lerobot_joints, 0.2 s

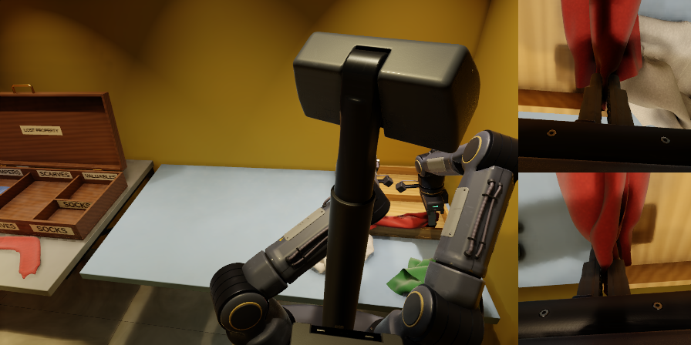R joints 3 40 -5 85 -35 57 -77, 534 -324 857, 0 -20 -98, 100 0 0, 4. L joints -59 82 -67 63 -129 -75 96, 533 -84 857, 0 0 -100, -100 0 0, 5. Torso joints 465. Base. Camera -359 37 1634, 81 18 -56, 18 -98 -7
{"right_j1.pos": 2.9, "right_j2.pos": 40.0, "right_j3.pos": -4.9, "right_j4.pos": 84.5, "right_j5.pos": -34.8, "right_j6.pos": 56.9, "right_j7.pos": -76.9, "right_grip.pos": 4, "left_j1.pos": -59.4, "left_j2.pos": 81.6, "left_j3.pos": -67.4, "left_j4.pos": 63.3, "left_j5.pos": -129.0, "left_j6.pos": -75.1, "left_j7.pos": 95.9, "left_grip.pos": 5, "t1.pos": 464.9, "forward.pos": 0.0, "left.pos": 0.0, "turn_left.pos": 0.0}

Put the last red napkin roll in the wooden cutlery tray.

{"right_j1.pos": 2.8, "right_j2.pos": 41.9, "right_j3.pos": -4.7, "right_j4.pos": 81.3, "right_j5.pos": -35.0, "right_j6.pos": 56.8, "right_j7.pos": -77.4, "right_grip.pos": 4, "left_j1.pos": -57.1, "left_j2.pos": 82.7, "left_j3.pos": -67.8, "left_j4.pos": 59.6, "left_j5.pos": -129.0, "left_j6.pos": -75.3, "left_j7.pos": 96.6, "left_grip.pos": 5, "t1.pos": 465.0, "forward.pos": 0.0, "left.pos": 0.0, "turn_left.pos": 0.0}
